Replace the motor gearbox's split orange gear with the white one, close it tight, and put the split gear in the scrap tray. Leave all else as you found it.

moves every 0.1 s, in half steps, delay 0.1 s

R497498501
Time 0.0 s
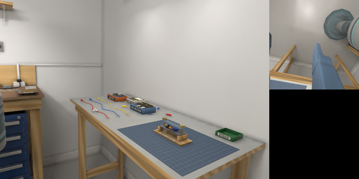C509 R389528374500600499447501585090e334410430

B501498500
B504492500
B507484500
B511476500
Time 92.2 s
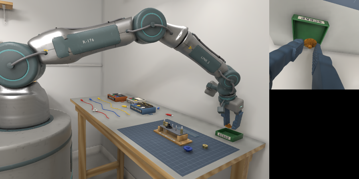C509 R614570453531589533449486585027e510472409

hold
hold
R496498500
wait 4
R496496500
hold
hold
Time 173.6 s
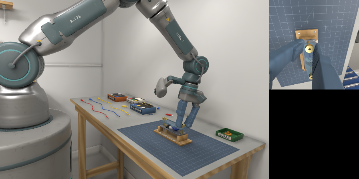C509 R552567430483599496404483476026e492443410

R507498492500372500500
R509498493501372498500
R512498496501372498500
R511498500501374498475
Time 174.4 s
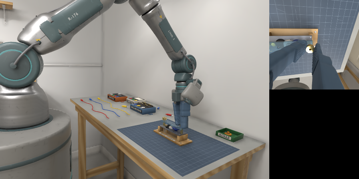C509 R556567428505599484532483407019e487439413

hold
R494498500501550498500
R489498500499600497500
R487498501498628499500
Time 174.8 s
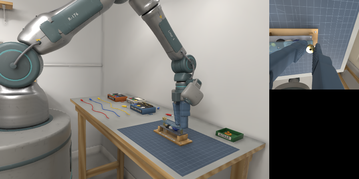C509 R555567428504599483523483404019e488439413

R488498504500628500500
R489498507500628500500
R490498509500628500500
R492498510499628502500
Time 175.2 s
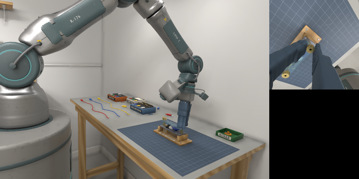C509 R553567429490599486440483422018e491442413

R494498511499630502500
R496498511499630502500
R498498512498628499500
R502498511498628499500
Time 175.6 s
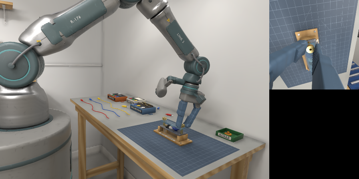C509 R552567431483598498402483487018e493443409

R503498510500630500500
R505498508500628500500
R506498507499628502500
R507498505497628501500
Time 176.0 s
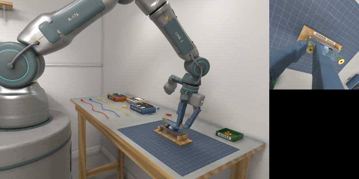C509 R553567433489598514437483575018e491440406

R508498501498628499500
R509498499498628499500
R508498496500626500500
R506498496499620502500
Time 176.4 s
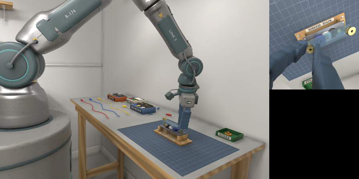C509 R556567434504598517519482597018e488436405

R505498493497612501500
R503498493497606501500
R501498492498604499500
R499498491500602500500
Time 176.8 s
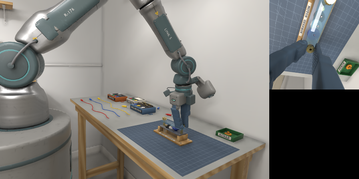C509 R557567432514599509583483554018e485434407

R497498490500604500500
R497498490500604500510
R496498494498578499507
hold
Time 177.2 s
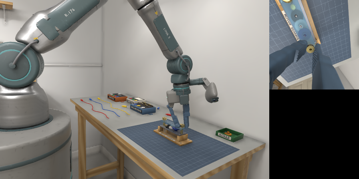C509 R558567430517598498597482485018e485434410

R496498500499508502500
R496498500
R497498503500470500500
R500496506500430500500
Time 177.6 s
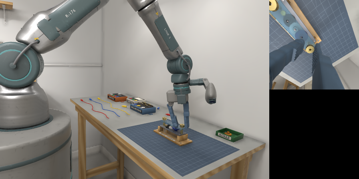C509 R558567430517598495594483470025e485435411

R500496511500402500500
R500496513502392501500
R496496511503392499500
R494496511503392499500
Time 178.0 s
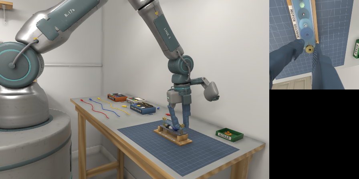C509 R558567432516599504595483526025e485434408

R490496509503392499500
R488498508502388501500
R486498508502380501500
R485498505503374499500
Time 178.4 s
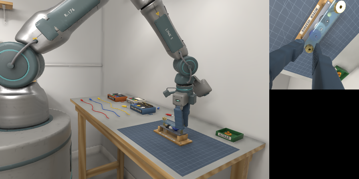C509 R557567433510599514559483579025e487435406

R482498502503372499500
R482496497503372499500
R482496496502372501500
R484498492500372500500
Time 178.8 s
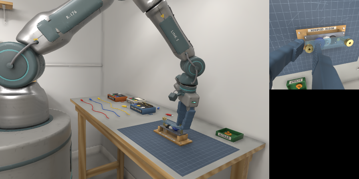C509 R554567434497598517478483596025e490438405

R487498489500372500500
R490498488500372500500
R495498485500372500500
R497498486500372500500
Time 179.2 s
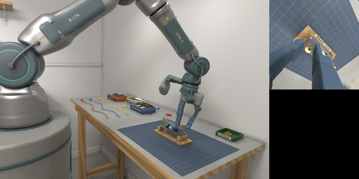C509 R552567432484599506407483533025e492442408

R501496485500372500500
R501498485500372500500
R505498487500372500500
R507498492500374500500
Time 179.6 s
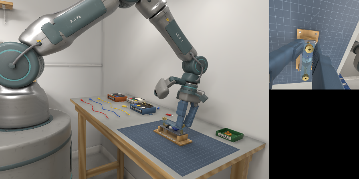C509 R552567429485599491416483448025e492443411

R511496493500374500500
R512498496501372498500
R511498500501372498500
R507498503501400498475
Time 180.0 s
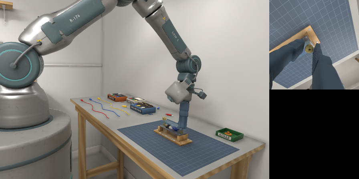C509 R555567428497599483488483402025e489440413

R503498503501446498500
hold
hold
hold
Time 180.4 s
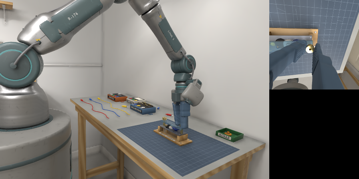C509 R556567428506599484533483407019e487438413

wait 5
R501498498
hold
hold
R494498498500550500500
R490498498500600500500
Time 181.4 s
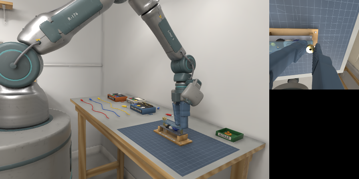C509 R556567428506599484532483407019e487438413

R487498500497628501500
R489498502497628501500
R490498505498628499500
R491498507498630499500
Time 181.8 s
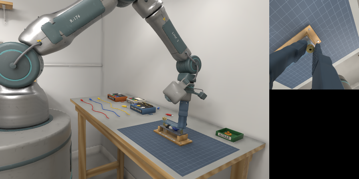C509 R554567428494599484469483406019e490442413

R493498508498630499500
R495498509500630500500
R498498510499630502500
R500498511499630502500
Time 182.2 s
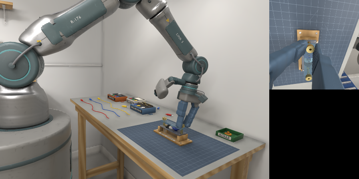C509 R552567430484599494408483465019e493443410

R503498510497630501500
R505498508498630499500
R506498507500630500500
R509498505500630500500
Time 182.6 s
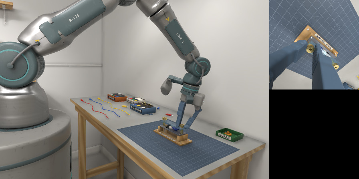C509 R553567433486599510421483559019e492441407

R509498504499628502500
R509498499497628501500
R510498497498630499500
R508498495498628499500
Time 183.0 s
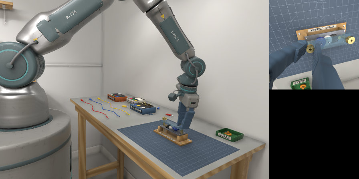C509 R555567434499598518496482598019e489438405

R507498492500622500500
R505498491500614500500
R504498491497608501500
R502498490497604501500
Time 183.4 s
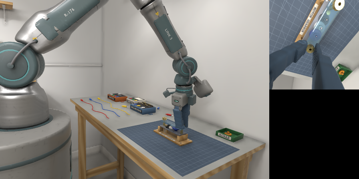C509 R557567433513598512572482568019e486435406

R500498489500602500500
R500500489500604500500
R498500489500604500510
R496500492498578499506
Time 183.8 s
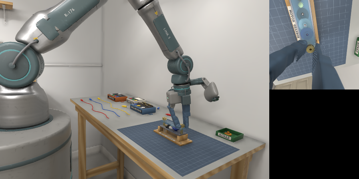C509 R558567431517598501598483504019e485434409

R497500497500538500500
hold
hold
R499496502500470500500
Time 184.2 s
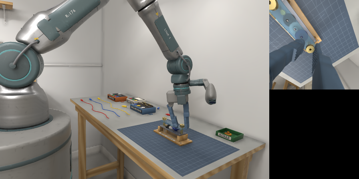C509 R558567430517598495594483469025e485435411

R502496507500430500500
R502494511500402500500
R500496513501394498500
R496496511503392499500
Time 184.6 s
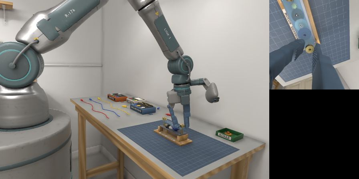C509 R558567431517599501598483508025e485435409

R492496510503392499500
R490496509502392501500
R488498508502388501500
R486498508502380501500
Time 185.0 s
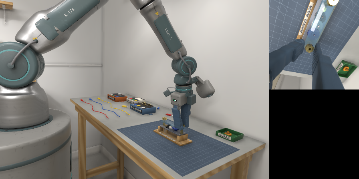C509 R557567433512599513567483573025e486435406

R485498505503374499500
R482498502503372499500
R482496497503372499500
R483496494502372501500
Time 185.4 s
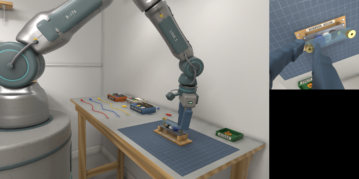C509 R555567434498599517489483598025e489438405

R484498492500372500500
R486498491500372500500
R490498488500372500500
R495498485500372500500
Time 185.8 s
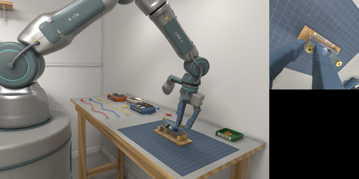C509 R552567433486599509417483553025e492441407

R497498486500372500500
R499498487500372500500
R501498485500372500500
R505498487500372500500
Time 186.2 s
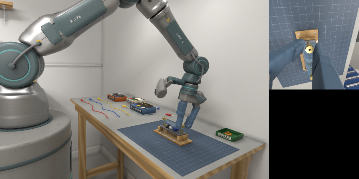C509 R552567430484599495407483468025e492443410

R508496490500374500500
R511496493500374500500
R512496496501372498500
R512500502501372498500
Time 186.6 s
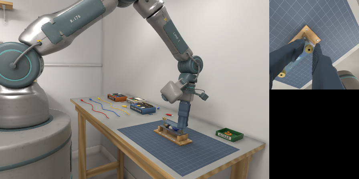C509 R554567427494599484466483408025e490441413

R507500503501400498475
R504498501500446500500
hold
hold
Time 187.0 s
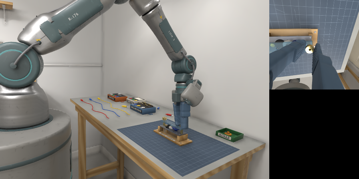C509 R556567428505599484532483407019e488439413

hold
hold
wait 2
R494496498501552498500
R490496498499602497500
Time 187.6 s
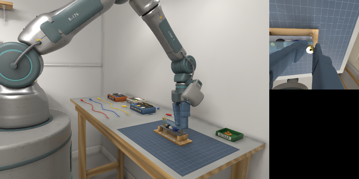C509 R556567428505599484533483407018e488439413

R487496500498630499500
R487496501500630500500
R488496504500630500500
R489496507499630502500
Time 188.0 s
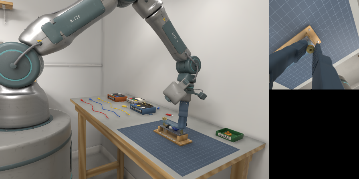C509 R554567428493599484460483410018e490442413

R493496508499630502500
R495496509499632502500
R496496509498632499500
R500496511498630499500
